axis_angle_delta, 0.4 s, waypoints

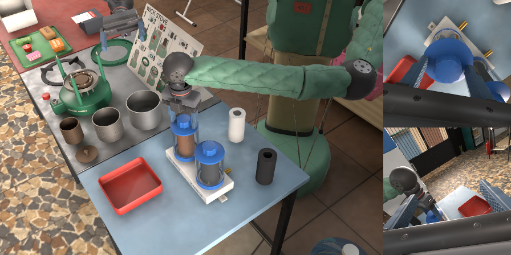R 655 -565 396, 90 41 -14, 39 -91 -17, 110. L 747 -355 192, 0 0 -100, 17 99 0, 67. Base. Camera 1513 -63 1002, -66 -23 -72, -28 96 -5

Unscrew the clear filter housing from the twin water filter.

right position: 0.0 0.0 0.0; rotation: -0.55 0.83 -0.10 0.1
left position: 0.0 0.1 0.0; rotation: 0.00 0.00 -1.00 49.2
